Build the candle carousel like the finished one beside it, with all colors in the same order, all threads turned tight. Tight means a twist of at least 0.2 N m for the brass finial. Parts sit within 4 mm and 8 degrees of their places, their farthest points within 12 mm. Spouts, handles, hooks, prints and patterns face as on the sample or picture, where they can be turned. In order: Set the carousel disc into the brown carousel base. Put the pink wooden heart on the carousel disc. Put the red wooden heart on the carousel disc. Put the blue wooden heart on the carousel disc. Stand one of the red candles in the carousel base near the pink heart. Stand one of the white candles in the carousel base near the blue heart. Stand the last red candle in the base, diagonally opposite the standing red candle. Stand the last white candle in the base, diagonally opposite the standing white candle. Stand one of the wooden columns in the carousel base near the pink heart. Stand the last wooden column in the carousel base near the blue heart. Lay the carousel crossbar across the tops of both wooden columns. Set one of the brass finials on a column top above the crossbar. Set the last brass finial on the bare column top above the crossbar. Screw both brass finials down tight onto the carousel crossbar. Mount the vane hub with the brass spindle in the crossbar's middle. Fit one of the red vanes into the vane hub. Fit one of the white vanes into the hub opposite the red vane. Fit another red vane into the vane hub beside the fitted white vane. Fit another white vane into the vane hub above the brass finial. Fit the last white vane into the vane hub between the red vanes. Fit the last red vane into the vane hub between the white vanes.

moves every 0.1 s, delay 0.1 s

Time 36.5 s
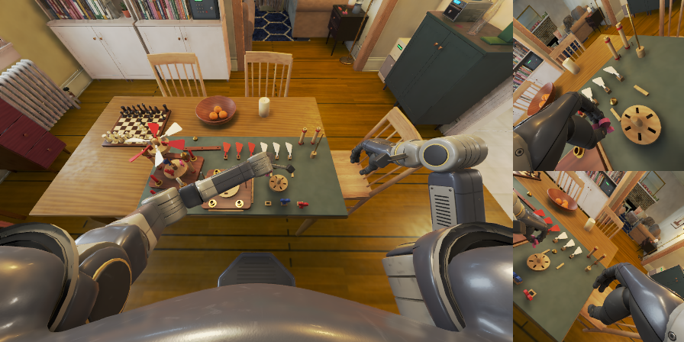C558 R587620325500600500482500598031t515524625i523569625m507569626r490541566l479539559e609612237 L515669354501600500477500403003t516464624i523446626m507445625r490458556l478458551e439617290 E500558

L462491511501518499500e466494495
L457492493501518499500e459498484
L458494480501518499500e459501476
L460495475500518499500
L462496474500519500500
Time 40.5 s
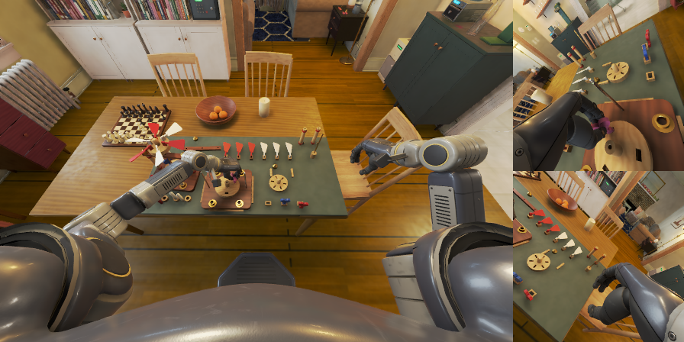C558 R588620325500600500482500598031t515524625i523569625m507569626r490541566l479539559e609612238 L477675346503600502415504448002t515463623i524446625m505446624r490457556l478458551e405611274 E500558

Li497514493
hold
L498505497
L498501497
L498497497
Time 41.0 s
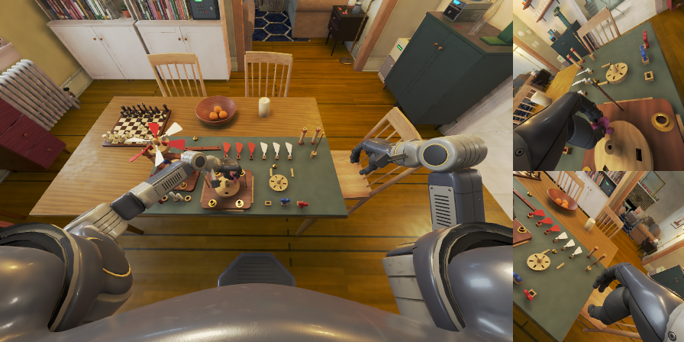C558 R588620325500600500482500598031t515524625i523569625m507569626r490541566l479539559e609612238 L477675346504600502414504449002t515462623i522445625m506445625r490457556l478458551e405612274 E500558

L498494498
L499493499
L500495499
hold
hold
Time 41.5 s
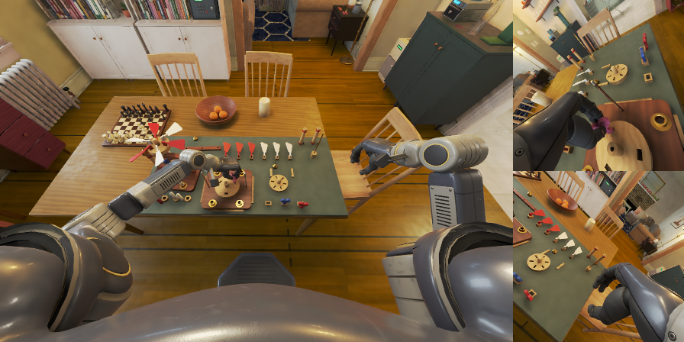C558 R588620325500600500482500598031t515524625i523569625m507569626r490541566l479539559e610612238 L477673345504600501414504449002t515462623i522445625m506445625r490457556l478458551e404611273 E500558

hold
L498500496506501498500t502480492i498514494
L498500493513502495500t501482493i499513495m499510495
L497500491515503494500t501483494m499509495e497512468
L497500492515503495500t501484494i498511496m500509496e498510469
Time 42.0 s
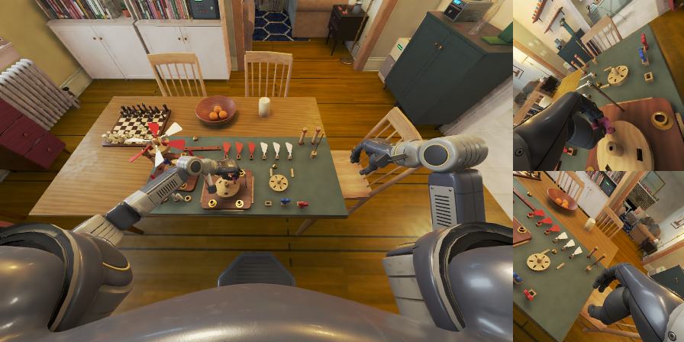C558 R588620325500600500482500598031t515524625i523569625m507569626r490541566l479539559e609612237 L477673344508599513413514452003t515463623i524446625m506445625r490457556l478458551e404614267 E500558

L497501493515503495500i498508497m500508496e502511469
L498501493514502495500e504511471
L499502496509501497500t502484495
L500503498503501499500t502485495
L500503497500504500500
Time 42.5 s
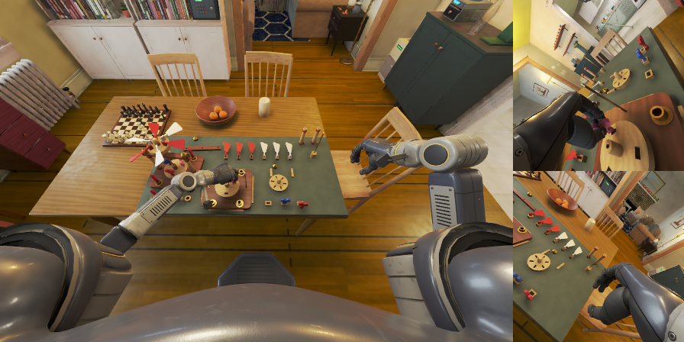C558 R588620325500600500482500598031t515524625i523569625m507569626r490541566l479539559e610612238 L476673342517592534413530460003t515464624i524446625m506445625r490457556l478458551e404619252 E500558

L501501495500507500500
L501500496498506503500
L501499498496503507500
L504500502492502510500
L506501505488501510500
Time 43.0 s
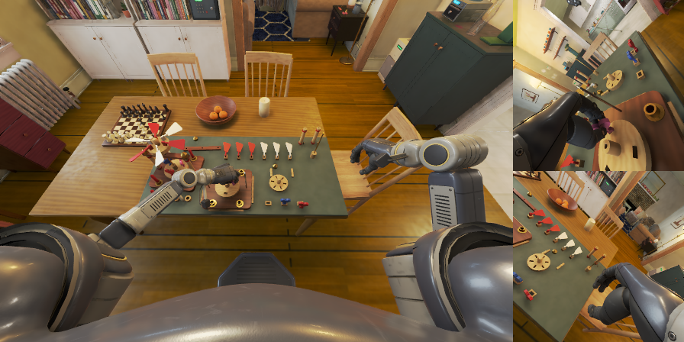C558 R588620325500600500482500598031t515524625i523569625m507569626r490541566l479539559e610612238 L477674341513595529409522466003t515464624i524446625m506445625r490457556l478458551e403617256 E500558

L504501508485500508500e502483542
L502501509484499505500e505485538
L500502508487496499500e507493523
L498503505491495496500
L497503502496496497500
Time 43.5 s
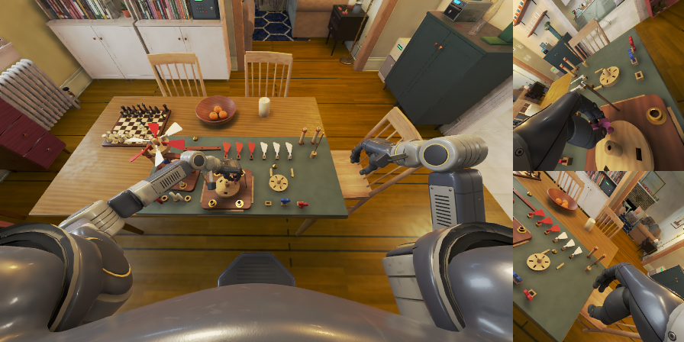C558 R588620325500600500482500598031t515524625i523569625m507569626r490541566l479539559e609612237 L478675344505600504408506460003t515464624i524447625m506445625r490457556l478458551e404610275 E500558

hold
hold
hold
L498506499501498498500t503476490i497512495m499511494
L497508499502495497500t504470485i496515493m499514492
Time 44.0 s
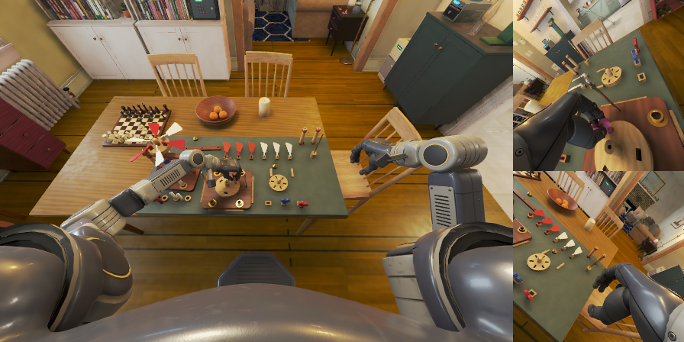C558 R588620325500600500482500598031t515524625i523569625m507569626r490541566l479539559e609612238 L478675345507600502410507458003t515464624i524447625m506446624r490457556l478458551e405610275 E500558

L497507499t505468485m500515493
Lm502513494
L499503499t504469485
hold
L500503499501499500500i492516493m499516490
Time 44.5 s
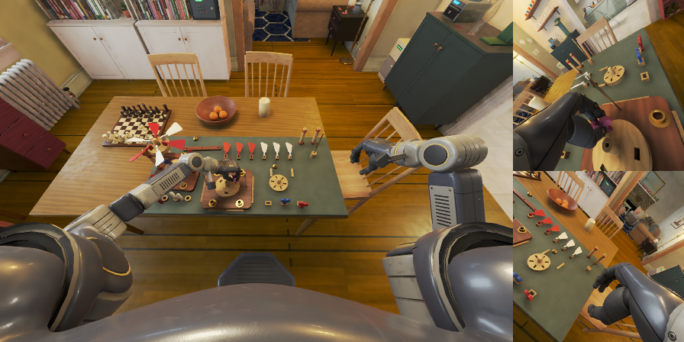C558 R588620325500600500482500598031t515524625i523569625m507569626r490541566l479539559e610612238 L477676345509600503412509454002t517463624i527447625m506445626r490457556l478458551e405612273 E500558

L501502500502494503500
L502502502503489506500t502471486i495518492m497517490
L502503503501492506500i500520491
L502505502499497505500
L501506500i494516493m498516491
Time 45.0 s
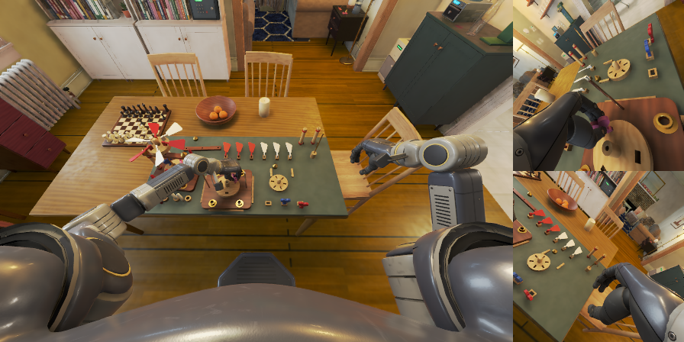C558 R588620325500600500482500598031t515524625i523569625m507569626r490541566l479539559e610612238 L478677347501600505417504445002t516463623i525447625m506445625r490457556l478458551e405611273 E500558

L500507499
Lt504472487i497518492
Li499520490m496517490
hold
hold
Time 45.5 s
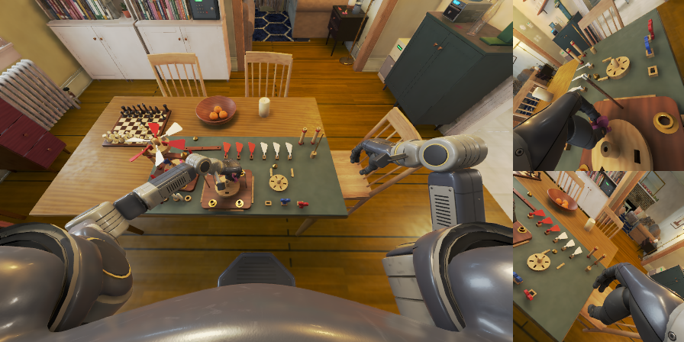C558 R588620325500600500482500598031t515524625i523569625m507569626r490541566l479539559e610612238 L478679347499600504417502444002t515463623i520447625m508446625r490457556l478458551e406611275 E500558

L498498497503500496500t503470486i498517492
L496494496505499492500
L496494497505499494500i495514494
Li493509496
hold
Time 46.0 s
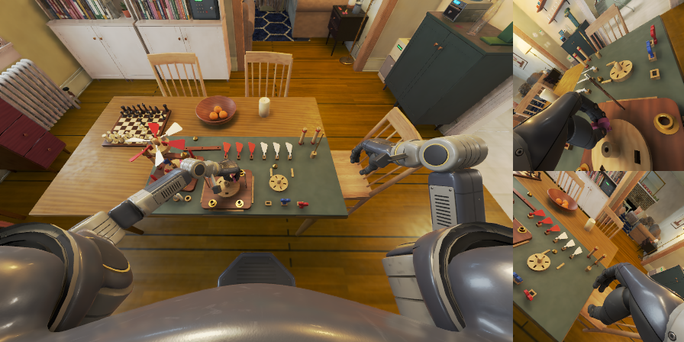C558 R588620325500600500482500598031t515524625i523569625m507569626r490541566l479539559e610612238 L477677346506599509418511444002t515464624i525448625m509446625r490457556l478458551e405613269 E500558

Lt505470486i496515493
Lt504477490i497511495m497513492
Lt501492498i498504499m499504498
Lt499500500i499499500m499499500
Lt500502500i500498500m500498500
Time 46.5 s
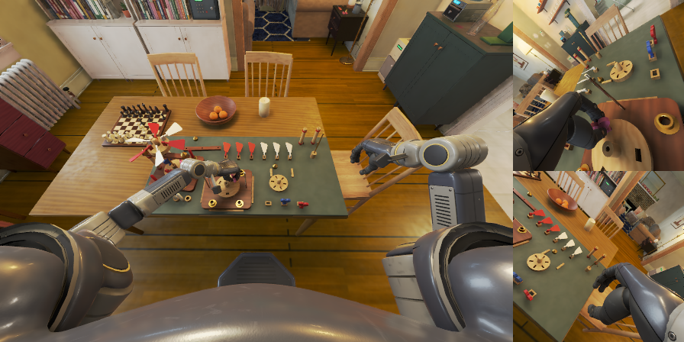C558 R588620325500600500482500598031t515524625i523569625m507569626r490541566l479539559e610612238 L477677346506599510418511444004t515465624i525447626m509446625r490457556l478458551e404613268 E500558

Lt500502500i500496500m500497500
Lt500503500i500495500m500496500
Lt500504500i499492500m499493500r500502503l500501504
Lt500502500i499494500m498495500r500503504l500501503
Lr500502506l501502506
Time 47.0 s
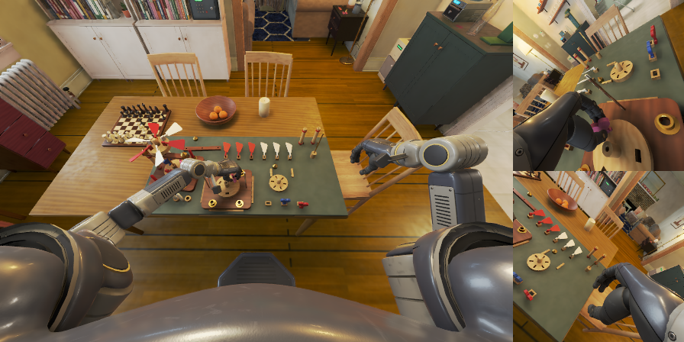C558 R588620325500600500482500598031t515524625i523569625m507569626r490541566l479539559e609612238 L477677346506599510418511444016t514470624i524439626m508439625r490458558l478459553e404613268 E500558

Ll501501503
Ll500500503
Lr500500502l500500502
Lr500500502l501501502
L500498499r500500502l501500501
L500496499r500500502l500500501e497496504
L499491499l500500501
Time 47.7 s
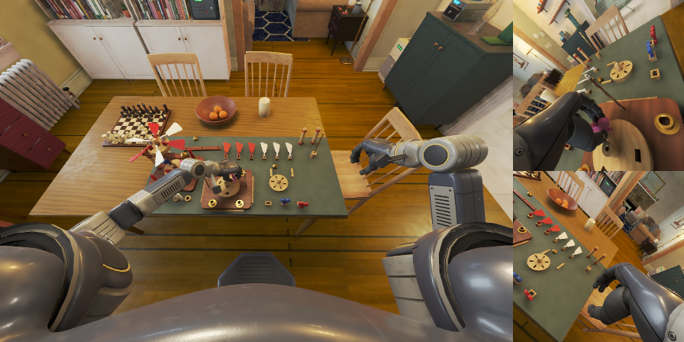C558 R588620325500600500482500598031t515524625i523569625m507569626r490541566l479539559e610612238 L477677346506599510418511444017t514470624i524437626m507437625r490460565l479461559e404613269 E500558

L500486499
L500483499
L499483499
L499489499
hold
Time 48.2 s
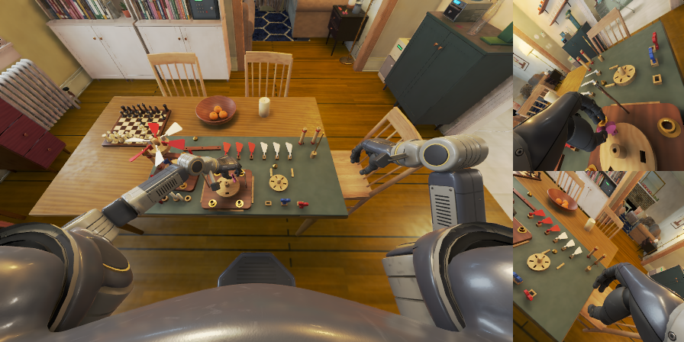C558 R588620325500600500482500598031t515524625i523569625m507569626r490541566l479539559e610612238 L477670346506599510418511444017t514470624i524437626m507437625r490460566l479461560e402610269 E500558

hold
hold
L500489499499497500500t501507500i500493500m500492500
L500477499499494500500
L503465499499492500500
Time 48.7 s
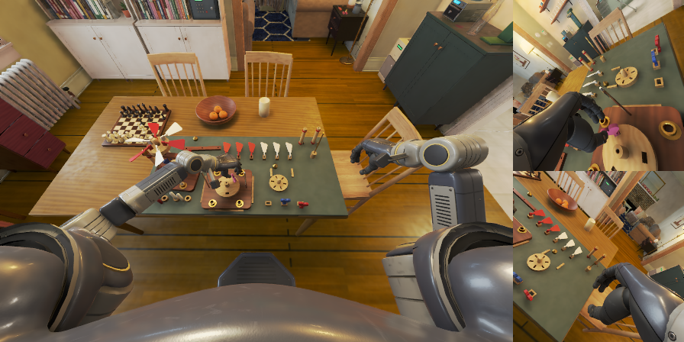C558 R588620325500600500482500598031t515524625i523569625m507569626r490541566l479539559e610612237 L477666346506599509420510442025t515473624i524433626m507433625r490460566l479461560e401610269 E500558

L508458497499491500500t500502500
L521460491499491500500
L535468486498491500500e514502518
L546482482498491500500e524508521
L551493480499490500500e533515520
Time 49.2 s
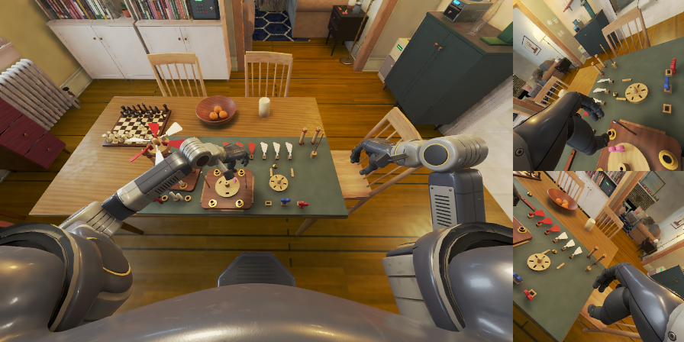C558 R588620325500600500482500598031t515524625i523569625m507569626r490541566l479539559e610612238 L488647342504600508430509429032t515477624i524430626m507430625r490460566l479461560e403609274 E500558

L552498480499490500500e539516520
L552499480499491500500e542513521
L552500480499491500500e545509521
L552500479499491500500e548505521
L552500479499491500500e550500521
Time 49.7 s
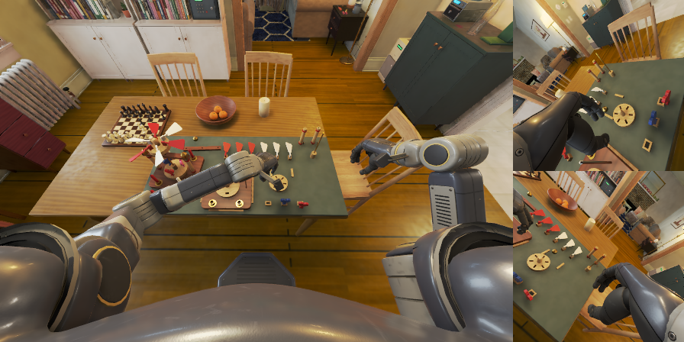C558 R588620325500600500482500598031t515524625i523569625m507569626r490541566l479539559e610612238 L517646331503600506444506418032t515477624i524430626m507429625r490460566l479461560e424616285 E500558

L552500479499491500500e552497520
L552500479499491500500e555493517
L551502480499491500500e555491512
L547512481499491500500e551493504
L541525483499491499500e544497497
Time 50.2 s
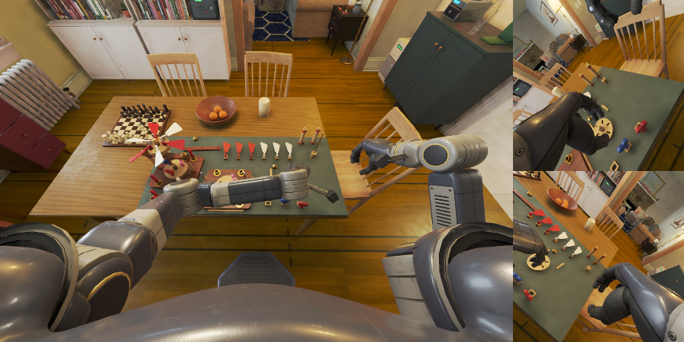C558 R587620325500600500482500598031t515524625i523569625m507569626r490541566l479539559e609612237 L545648321501600504459504409032t515477624i524430626m507429625r490460566l479461560e453614294 E500558

L527537488499491499500e530502491
L512545493499491500500e518506488
L503543497499492500500
L499536499499492499500
L499525500499492499500
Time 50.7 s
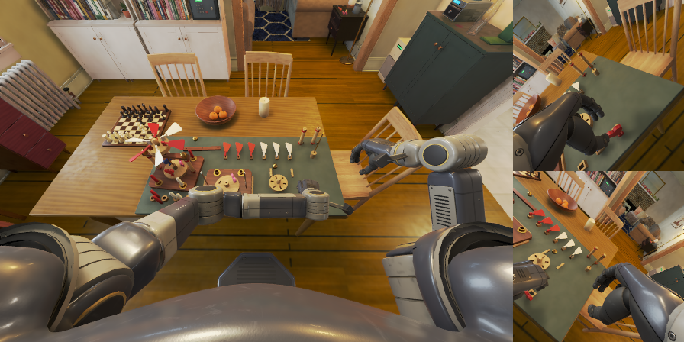C558 R587620325500600500482500598031t515524625i523569625m507569626r490541566l479539559e609612238 L555669317500600501475501403032t515477624i524430626m507429625r490460566l479461560e468615290 E500558

L499517498499493500500
L499508498
L499502499
hold
hold
hold
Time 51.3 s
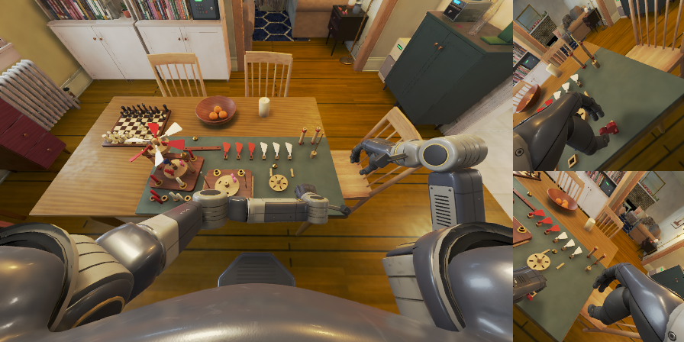C558 R587620325500600500482500598031t515524625i523569625m507569626r490541566l479539559e609612238 L555675317500600500483500401032t515477624i524430626m507429625r490460566l479461560e471616287 E500558

hold
L499503499t500495500i500506500m500505500
L498508499500499500500
L498515499t500495500i500506500m500505500
L499518499t500496500i500506500m500505500
L499514499t500496500i500506500m500505500
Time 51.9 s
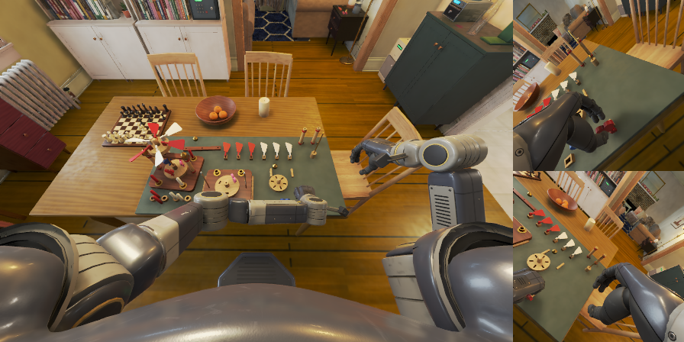C558 R587620325500600500482500598031t515524625i523569625m507569626r490541566l479539559e609612238 L555680317500600500484500401020t515471624i524437626m507435625r490460566l479461560e472617286 E500558

L499508499t500496500i500506500m500505500
L499504499t500496500i500507500m500505500
Lt500496500i500507500m500505500
Lt499496500i500506499m500505500
Lt499500500i499503499m499506500
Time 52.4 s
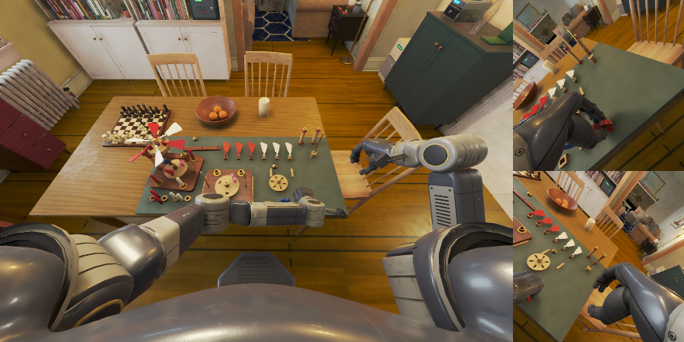C558 R587620325500600500482500598031t515524625i523569625m507569626r490541566l479539559e609612238 L555684317500600500484500401006t515466625i524446626m507443626r490460566l479461560e472618285 E500558

Lt500496499i499504499m499502499
Lt502487496i498506498m499503497r500500498l500500498
Lt502480493i498509497m500505496r500500497l501500497
Lt502480493i497510496m500507496r500500497
Li497511495m500508496r500500497l501499497
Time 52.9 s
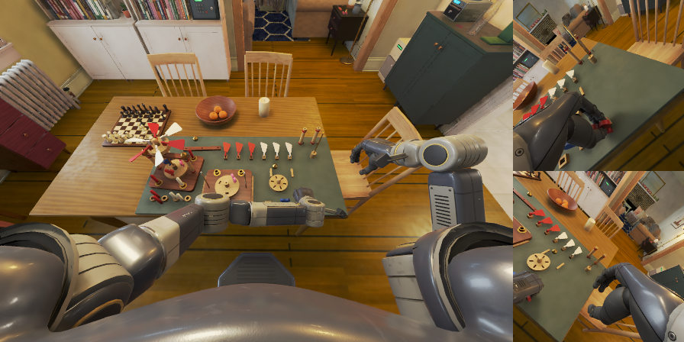C558 R587620325500600500482500598031t515524625i523569625m507569626r490541566l479539559e609612238 L555684317500600500484500401003t515464624i524448626m506444625r490460564l479461557e472618285 E500558

Lr500500497
L499496499i497511496r500500497l500500498
L499494499t503481493r500500497l500500498
L499491500
L499488500r500499497l500499498
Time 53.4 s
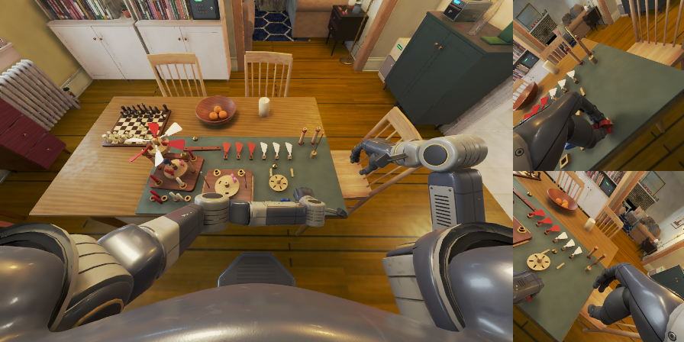C558 R587620325500600500482500598031t515524625i523569625m507569626r490541566l479539559e609612238 L555682317500600500484500401003t515464624i524448626m507445625r490460559l479460554e472618285 E500558

L499486499e499496506
L499487499
L499492499r499499499l500499499
hold
hold
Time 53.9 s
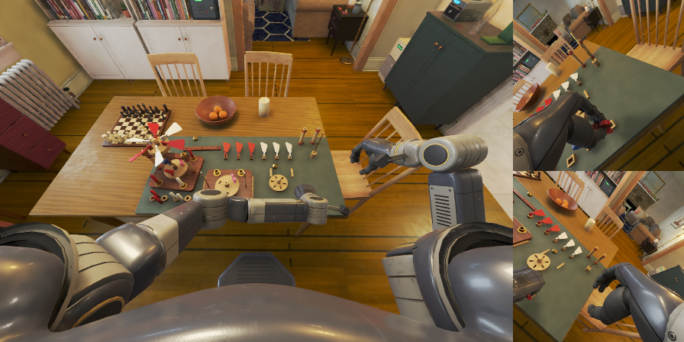C558 R587620325500600500482500598031t515524625i523569625m507569626r490541566l479539559e609612238 L555677317500600500484500401003t515464624i524448626m507445625r490459557l478459552e471616287 E500558

L493492497500498500500t504481493r500498499
L485485495501496499500
L472484492501495499500
L459488488500495499500
L450492486500494499500e457518483
